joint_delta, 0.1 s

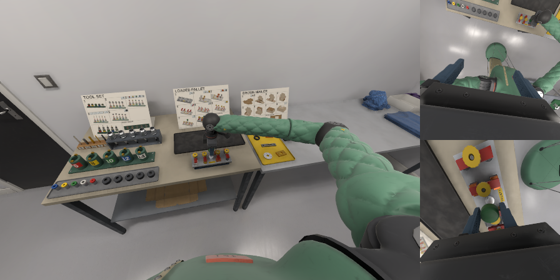R joints 64 41 -81 113 -112 89 -14, 666 -114 112, 0 0 -100, -100 9 0, 41. L joints 161 53 -105 111 -34 113 -116, 419 263 870, 0 0 -100, 0 -100 0, 110. Torso joints 828. Base. Head -10 45. Camera 142 -13 739, 69 -12 -71, -17 -98 0

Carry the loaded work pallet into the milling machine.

R512501487500506493454460 L500500500499500500500500 B500500500
